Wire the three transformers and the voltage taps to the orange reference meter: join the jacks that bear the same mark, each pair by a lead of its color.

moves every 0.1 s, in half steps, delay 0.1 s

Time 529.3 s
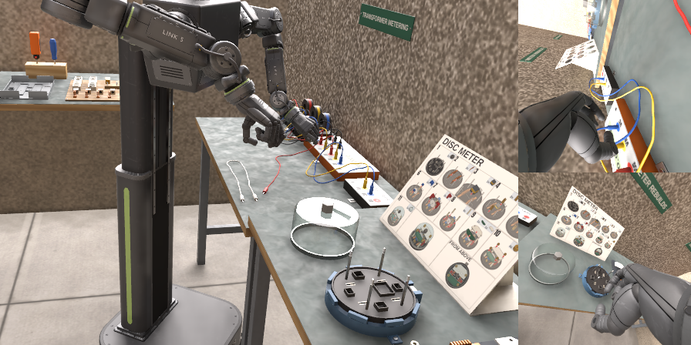C524 R512595494500600500598500481012t514522591i514557592m505537562r492534555l482533550e419526487 L564658679559579517457512589012t514477590i514443591m506463562r492466555l482467550e514559723

L455508440483476538500l500500501
L457508441479476537500
L457508441478476534500
L457510441478476534500
L457510441476476533500
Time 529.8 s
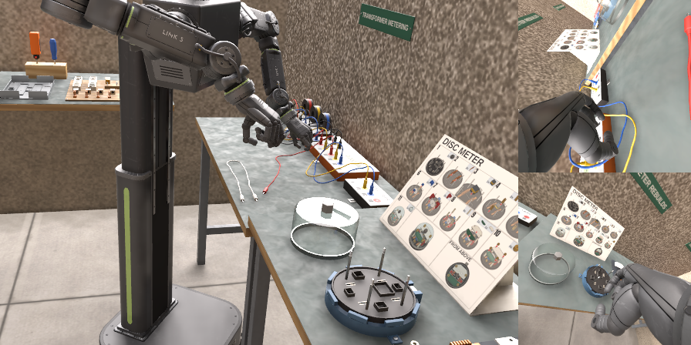C524 R512595494500600500598500481012t514522591i514557592m505537562r492534555l482533550e419526487 L554660666532594514438509578012t514477590i514443591m506463562r492466555l482467550e511563724

L456512443474476532500
L458512443472476531500
L457512445472476531500
L457512445472474529500
L455512444471474526500
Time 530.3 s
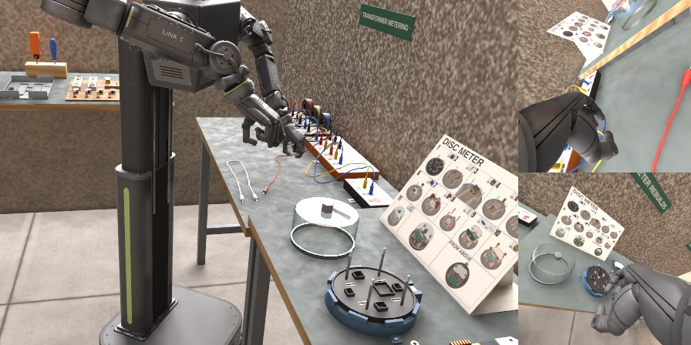C524 R512595494500600500598500481012t514522591i514557592m505537562r492534555l482533550e419526487 L544663653507600499423506564012t514477590i514443591m506463562r492466555l482467550e506572724

L457512445469474525500
L456512447469474525500
L455514449467474524500
L455514449468474523500
L453514448467474520500
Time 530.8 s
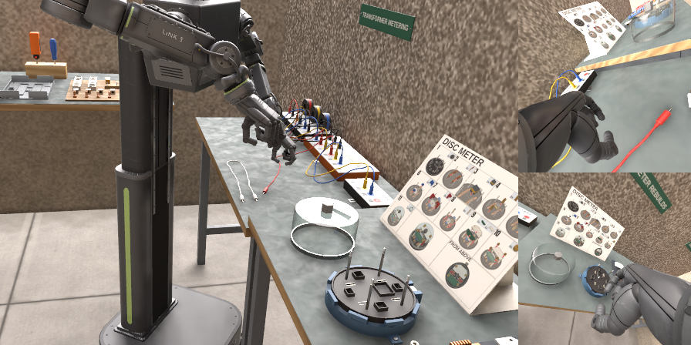C524 R512595494500600500598500481012t514522591i514557592m505537562r492534555l482533550e419526487 L534666640491597476411503546012t514477590i514443591m506463562r492466555l482467550e499582722

L456516447466474517500
L457520450467476516500
L465532460473480512500
L473540472481486509500
L485532484489492506500
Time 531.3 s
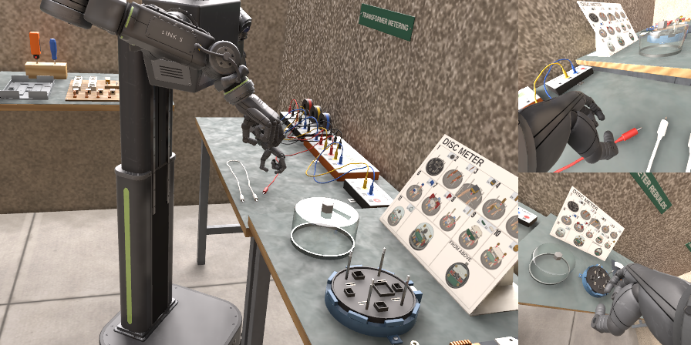C524 R512595494500600500598500481012t514522591i514557592m505537562r492534555l482533550e419526487 L526670629486587452404501530012t514477590i514443591m506463562r492466555l482467550e484594717

L494518495
hold
hold
hold
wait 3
L501500503
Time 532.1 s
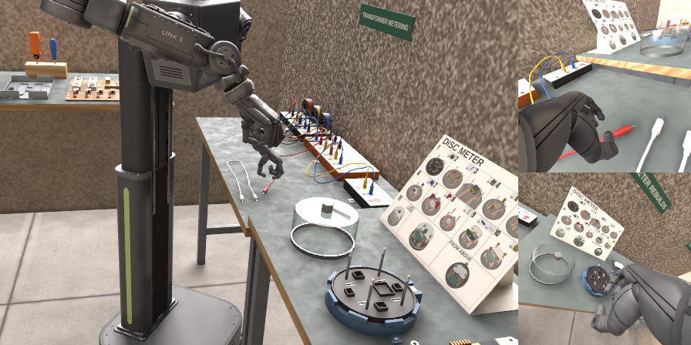C524 R512595494500600500598500481012t514522591i514557592m505537562r492534555l482533550e419526487 L524674627485585449404500527012t514477590i514443591m506463562r492466555l482467550e480598714

hold
hold
hold
L495520482500498500500
L491540467
L489554462500496500500
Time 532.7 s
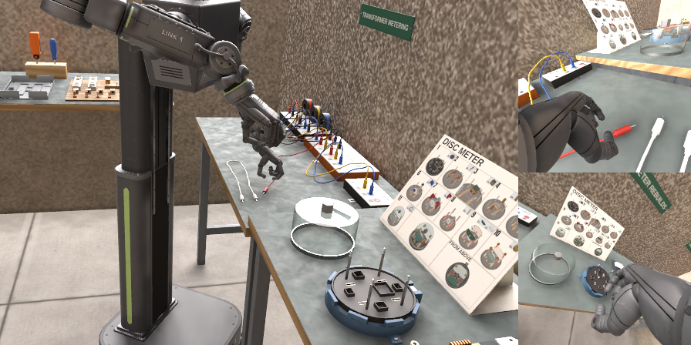C524 R512595494500600500598500481012t514522591i514557592m505537562r492534555l482533550e419526487 L524675626485585449404500527012t514477590i514443591m506463562r492466555l482467550e480599713

L492552470
L493536481
hold
hold
Li500500501
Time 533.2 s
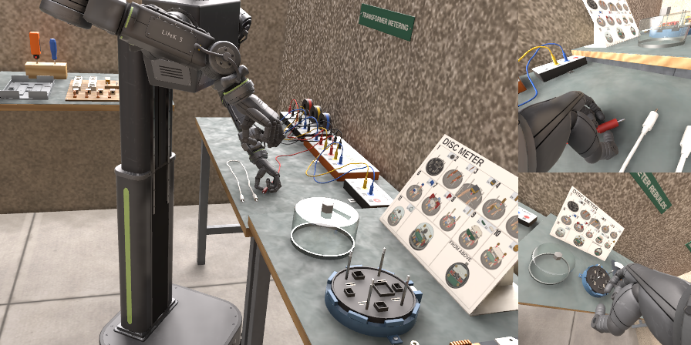C524 R512595494500600500598500481012t514522591i514557592m505537562r492534555l482533550e419526487 L523683621486585449403500525011t515477590i514443591m506463562r492466555l482467550e476607705

Lm500500501
Lt500498501i500502501
Lt500496501i500504501
Li500505500
Lt499497500i500505500
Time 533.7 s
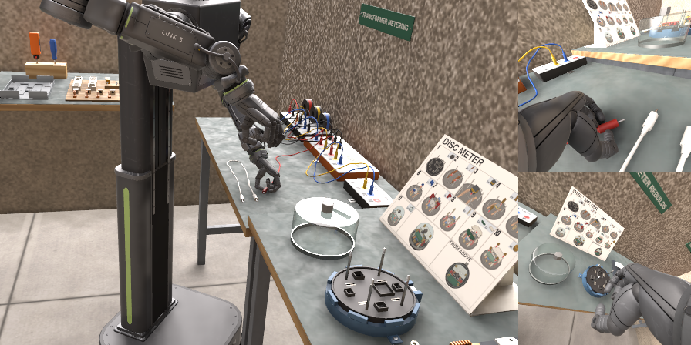C524 R512595494500600500598500481012t514522591i514557592m505537562r492534555l482533550e419526487 L523683621486585449403500525008t515475591i515446592m506463562r492466555l482467550e476607705

Lt499498500i500505500
Lt499498500i500505500
Lt499499500i500505500
Lt499502500i500501500
Lt500497498i501503498m500500499l500500499
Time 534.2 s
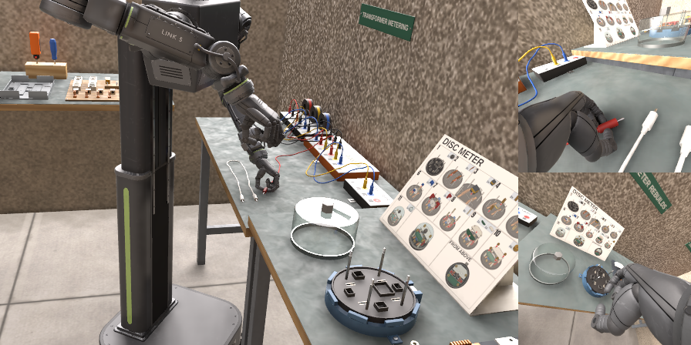C524 R512595494500600500598500481012t514522591i514557592m505537562r492534555l482533550e419526487 L523683621486585449403500525004t515474591i515452592m506463563r492466555l482467550e476607705

Lt500493497i501506497m500500497r500500498l500500498
Lt500491496i501508496
L498494504m500500497r500500498l501500498
L500484504t500492497m500500497r500500498l501500498
L501470503t500493498r500500498
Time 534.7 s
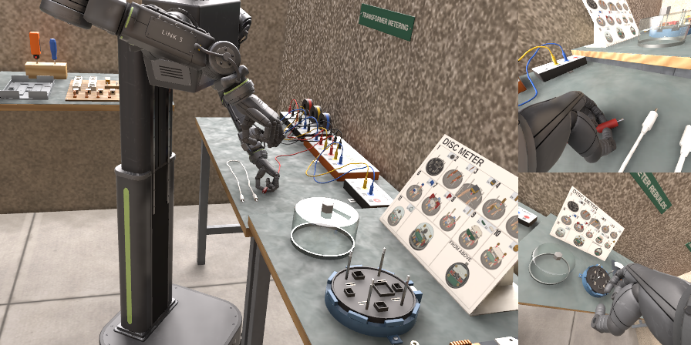C524 R512595494500600500598500481012t514522591i514557592m505537562r492534555l482533550e419526487 L523683621486585449403500525002t515473589i516453591m506463559r492466553l482467548e476607705

L501458503t501496499i501504498m500500497r500500498l500500498
L499452502t501497499i501504499r500500498l500500498e513478524
L499454502m500500497r500500498e512478523
L499470502r500500498l500499498e509486515
L500484500r500499498l500499499e504494506
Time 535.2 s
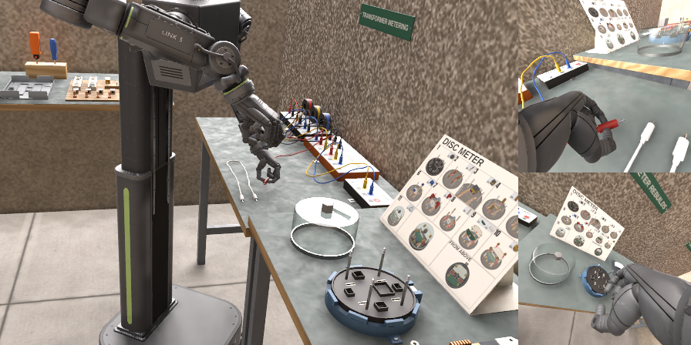C524 R512595494500600500598500481012t514522591i514557592m505537562r492534555l482533550e419526487 L523674621486585449403500525003t515473590i516453592m506463555r492466550l482467545e478603709

Le501498503
hold
hold
L515490496506504496500t500495498i500505497m500500501
L534480493516506494500t501492497i501507496m500499500r499499499l500499499
L557470486526512490500m500499499
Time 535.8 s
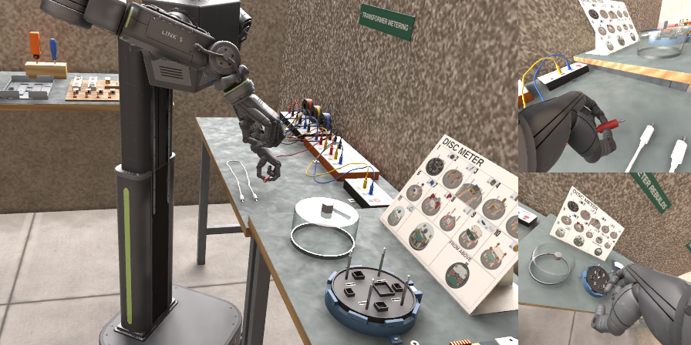C524 R512595494500600500598500481012t514522591i514557592m505537562r492534555l482533550e419526487 L523673621486585449403500526003t515473590i516453592m506463554r492465549l482466544e479602710

L573468485536514488500t501491497i502508496
L581466482540516485500t501491496i502509495l500500499
L583466481541516483500t501490495i501511493r500500499
L583468481541516483500t501492497i499508495m500500499r500499499e585518462
L582472480541516483500e580520455
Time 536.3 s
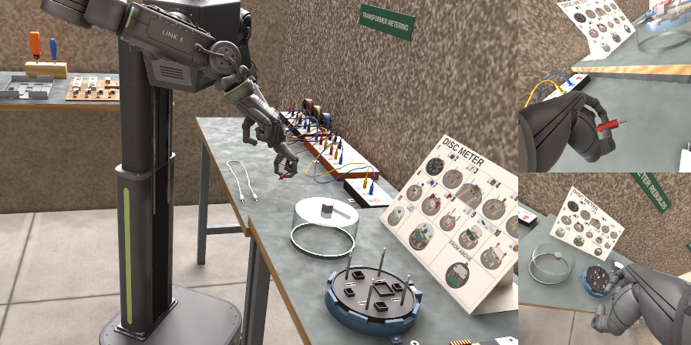C524 R512595494500600500598500481012t514522591i514557592m505537562r492534555l482533550e419526487 L539667618491596473406501535002t514472590i519454592m506462553r491464548l482465543e496605707

L582474480540516481500t502492497i499508496
L583476481538516480500
L583476481539516478500
L581478482539516478500
L581478482538516475500
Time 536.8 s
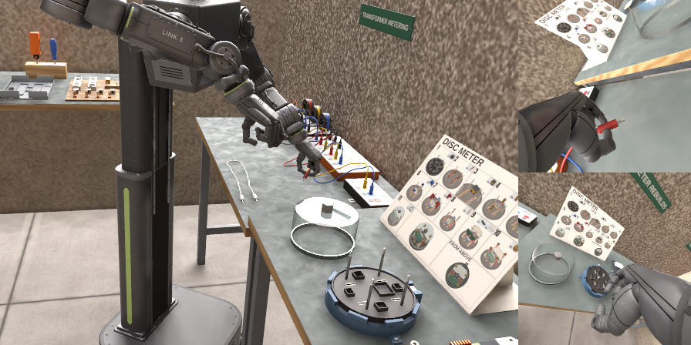C524 R512595494500600500598500481012t514522591i514557592m505537562r492534555l482533550e419526487 L557662615504600503412502547002t514473591i515454592m506462552r491464547l482465543e512609696

L581480482536516475500t502490495i502509495
L582480480536516475500t502491496i502507496
L582480480534516474500t502490495i502509495
L581482482534516474500t502488494i501511493e550496448
L583482483533516471500t502486493i500512492e547492451
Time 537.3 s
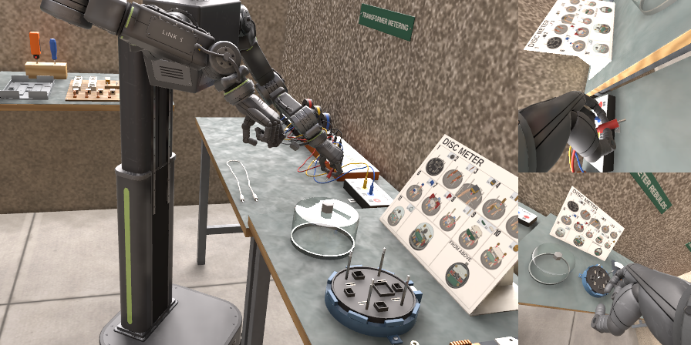C524 R512595494500600500598500481012t514522591i514557592m505537562r492534555l482533550e419526488 L576657611523593528418503558002t514472591i518454592m506462552r491464547l482465543e523611684

L582482485534514469500t503485492i500513491e542490451
L580482484532514468500t503483491i502515490
L580484484532516468500t504483490i503515489
L580484484530516468500t503483490
L582486485530516468500
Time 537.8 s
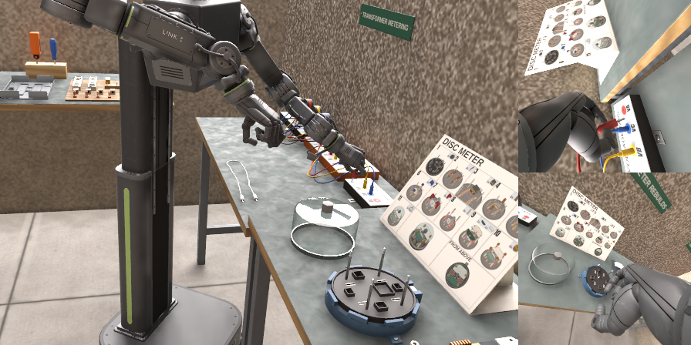C524 R512595494500600500598500481012t514522591i514557592m505537562r492534555l482533550e419526488 L595653608546576546426504567001t515472591i516454592m506462552r491463547l482465543e531609674

L579492486528514469500
L569518488524514471500
L552544491519510478500
L531562494511508485500
L512562499
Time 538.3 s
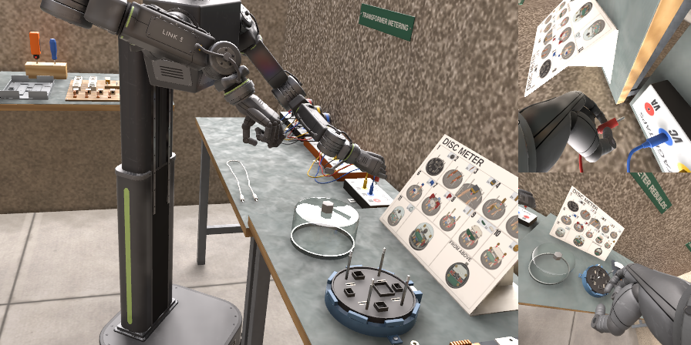C524 R512595494500600500598500481012t514522591i514557592m505537562r492534555l482533550e418526488 L612654604565553554434505575001t515472590i516454592m506462552r491463547l482465543e536608663

L502546501
L497526503
Lt501488494i502512493
Lt501492497i502507496
hold
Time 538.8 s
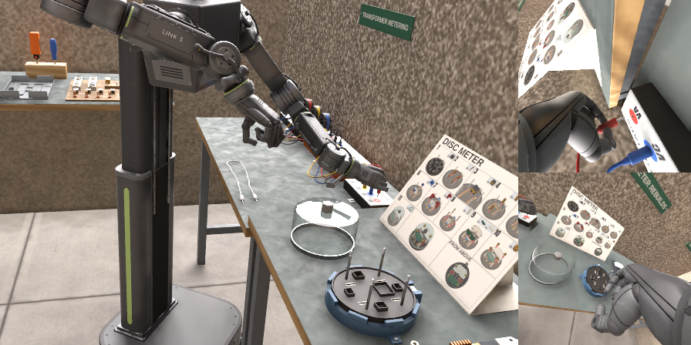C524 R512595494500600500598500481012t514522591i514557592m505537562r492534555l482533550e418526488 L613663604568550553436505577001t515472590i516454592m506462552r491463547l482465543e534610658

L499500502i500508495
Lt501492496
hold
hold
hold
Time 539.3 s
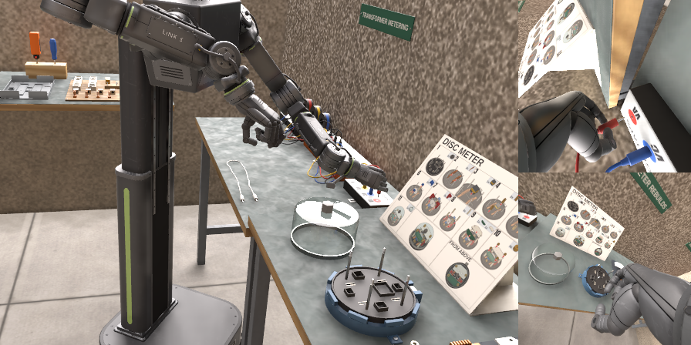C524 R512595494500600500598500481012t514522591i514557592m505537562r492534555l482533550e418526488 L613663604568550553436505577002t515473591i515454592m506462552r491463547l482465543e534610658

hold
L498498504
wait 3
L497500503507500499500
L497502501515500496500
L498504499520500496500
L498506499520500496500
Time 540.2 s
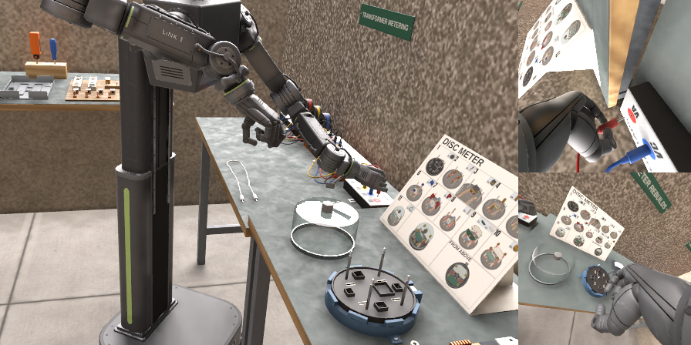C524 R512595494500600500598500481012t514522591i514557592m505537562r492534555l482533550e418526488 L613663604568548555436503577002t515473591i515454592m506462552r491463547l482465543e534610658

hold
L497500501507500499500
L499498502503500499500
Le506496496
hold
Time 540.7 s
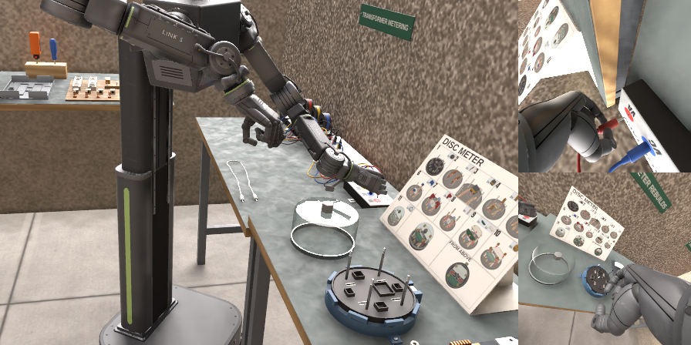C524 R512595494500600500598500481012t514522591i514557592m505537562r492534555l482533550e418526488 L613664604569541559436497577002t515473591i516454592m506462552r491463547l482465543e534611655

hold
hold
L499502502
L500506500
L500508500
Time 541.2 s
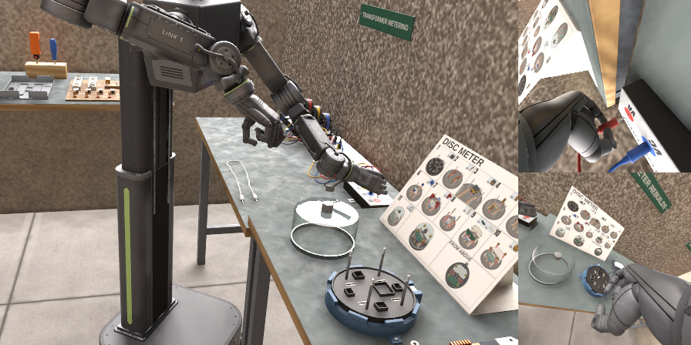C524 R512595494500600500598500481012t514522591i514557592m505537562r492534555l482533550e418526488 L613664604569541559436497577002t515473591i516454592m506462552r491463547l482465543e535610655

L500508500
L499508502
L498508504t500492496
L497508503
L498508504
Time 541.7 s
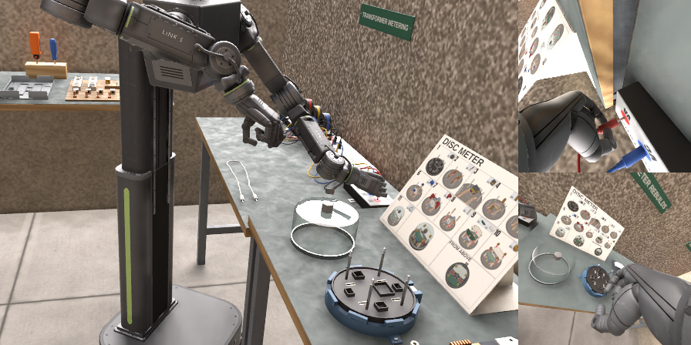C524 R512595494500600500598500481012t514522591i514557592m505537562r492534555l482533550e418526488 L613666604569541559436497577002t515473591i516454592m506462552r491463547l482465543e535611653

hold
L499502502
hold
Lt500490495i502509494
Lt500488494i502511493
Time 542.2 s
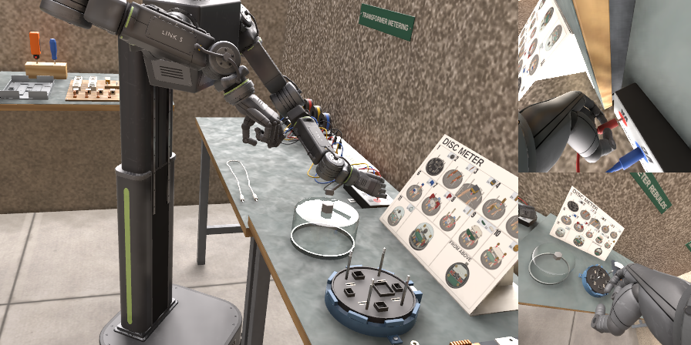C524 R512595494500600500598500481012t514522591i514557592m505537562r492534555l482533550e418526488 L613667604569541559436497577002t515473591i516454592m506462552r491463547l482465543e534611652

Lt501484492i503514491
L498500504499500497500t503477485i505521483m500500501r500501500
L496502505500500496500t505472479i506525476
L496504505
L498508505497500497500i507526475r500499500
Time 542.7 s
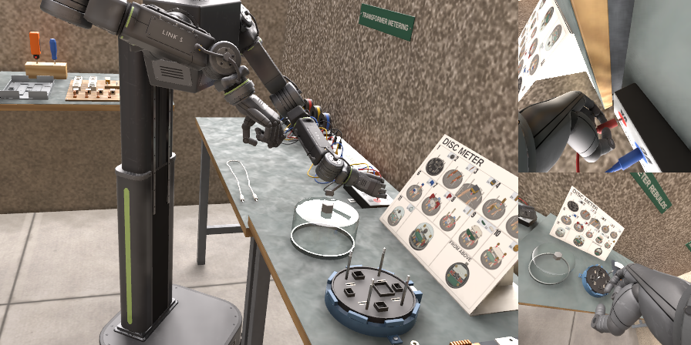C524 R512595494500600500598500481012t514522591i514557592m505537562r492534555l482533550e418526488 L613667604570540559436498577000t514471590i515453592m506462553r491464547l482465543e534611652

L498514505490500498500m500500499
L498520505483500499500
L498522504477500498500
L498526505473500496500
L498526505479500497500
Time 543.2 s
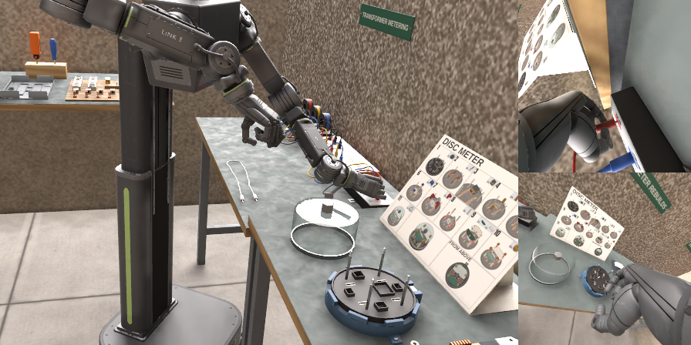C524 R511595494501600500598499481012t514522591i514557592m505537562r492534555l482533550e419526488 L613669604571544555436508576000t511470590i515452592m506462552r491463547l482465543e533612652

L500524504
L500520504
L501516503501500503500
L501506503515500505500
L502494501526500505500
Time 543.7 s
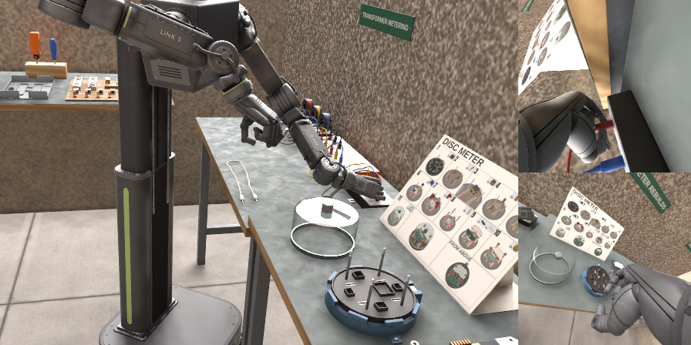C524 R511595494501600500598499481012t514522591i514557592m505537562r492534555l482533550e419526487 L613671604571547552436514575000t509468589i515452592m506462552r491463547l482465543e532612652

L500492500524502504500
L500494500
hold
hold
hold
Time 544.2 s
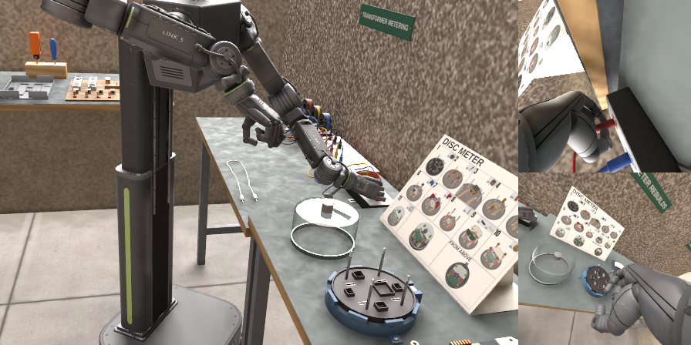C524 R512595494500600500598500481012t514522591i514557592m505537562r492534555l482533550e419526488 L613670604570543557436503577000t512469589i515452592m506462552r491463547l482465543e533612652

Lt506476481i506526478
L499496502t505479485i505523482r500500499
L499494502t504483489i504520487m500500499l500499499
L499492502t503487493i503516491m500499499r500499498
L499490502t502492496i502511494
L499490502t501494497i501509496
Lt500495497i501507497m500500501r500500501
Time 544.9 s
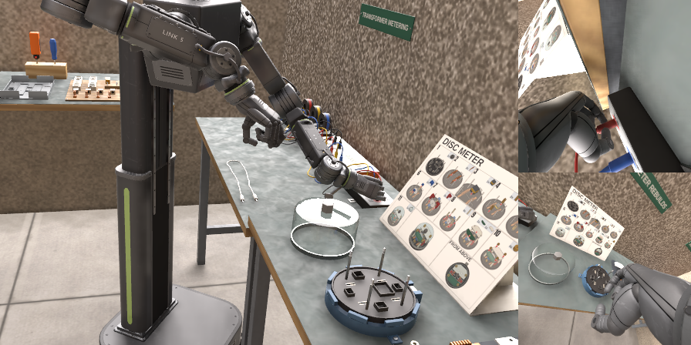C524 R512595494500600500598500481012t514522591i514557592m505537562r492534555l482533550e418526488 L613670604570543557436503577002t513471591i515453592m506461551r492463546l481464542e533612652

L498492504t500495497i501506497m500501501l500501501
Lt500495497i501505497r500501501
Lt500496498m500501502r500501501l501501502
Li501504498m500501502r500501502
L497496501500498500500t500497499i501503499
L489494495t500499500i500501500m500500499r500500499l499500500
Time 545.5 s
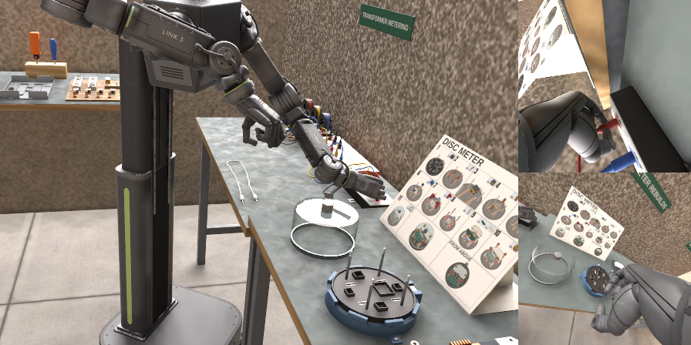C524 R512595494500600500598500481012t514522591i514557592m505537562r492534555l482533550e418526488 L613669604570542557436503577002t514473591i515453592m506463554r492464548l482465543e533612652

L478486486t500501500i499500500m500499498l499500499
L463466474i500499499
L452444469499500502500t500502499i500498499e502500521
L438434476491494509500t500506500i499492499m500501504r500501503l501500501
L425438486483488519500i499491500m500501505l501501504
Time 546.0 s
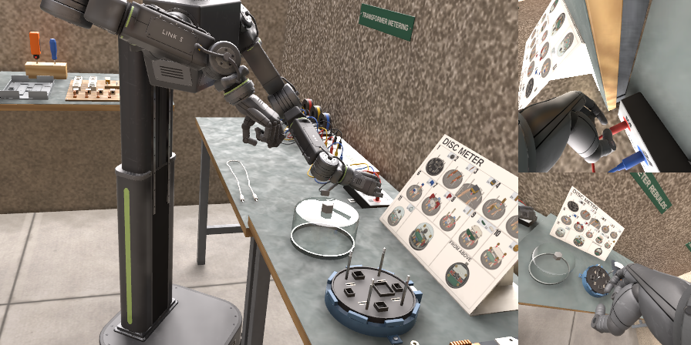C524 R512595494500600500598500481012t514522591i514557592m505537562r492534555l482533550e418526488 L608664600570542557436503576004t514474591i515452592m506462552r492464547l481465543e532612654

L419460500477482527500t500503500i499494500m500500505r500503504e470520532
L418480511473480530500m500500505r500501505e449534525
L420494516471478531500t500499500m499500505l501501503e429544516
L422502517470478528500e418546511
L424506518468478527500r500500502e410544505
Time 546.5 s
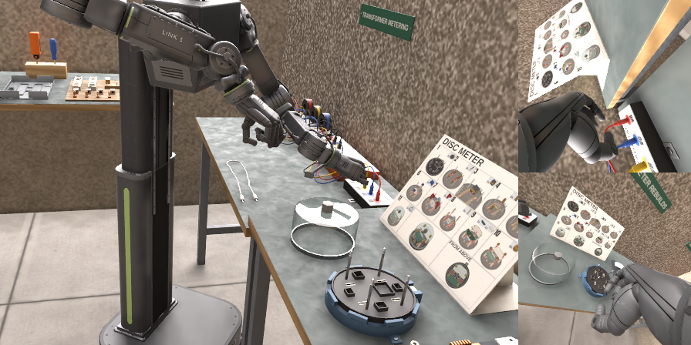C524 R512595494500600500598500481012t514522591i514557592m505537562r492534555l482533550e418526488 L591657599554563556427502568012t514478590i514444592m506463560r492466553l482467547e525617661

L425508521466478526500m500500501l500500502e404542503
L425508521466478526500e398538497
L422508522465478524500r500500501e395532494
L422508522466478522500e403524502
L424510522466478522500
